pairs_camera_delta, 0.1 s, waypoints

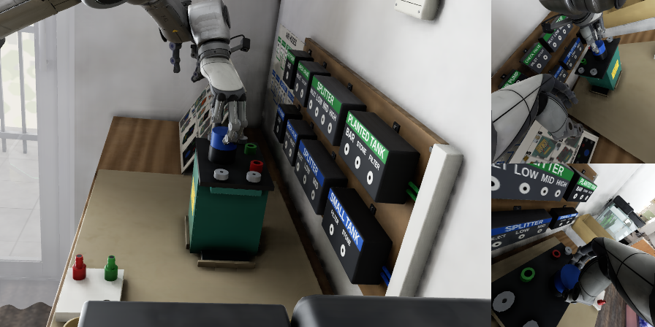R -42 -65 1012, -14 91 40, 42 42 -80, 48, tips 13 17 134, 27 82 135, 7 81 135, -11 47 60. L -147 -229 1221, -22 87 43, -86 -38 33, 44, tips 14 -21 134, 26 -81 136, 6 -80 135, -11 -44 71. Base. Camera 623, 14 -90 -40

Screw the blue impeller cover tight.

R: position x=+0 y=-1 z=+1 rotation rx=+0.0 ry=+0.3 rz=-0.1 grip=-1 thumb thumb_x=+0 thumb_y=-1 thumb_z=+0 index index_x=+0 index_y=+0 index_z=-1 middle middle_x=+1 middle_y=+0 middle_z=+0 ring ring_x=+0 ring_y=+0 ring_z=+0 | L: position x=+0 y=+0 z=+0 grip=-11 thumb thumb_x=+1 thumb_y=-8 thumb_z=-1 index index_x=-1 index_y=+5 index_z=-1 middle middle_x=+0 middle_y=+3 middle_z=-1 ring ring_x=+0 ring_y=+0 ring_z=-2 | base forward=+0 left=+0 turn_left=+0.0
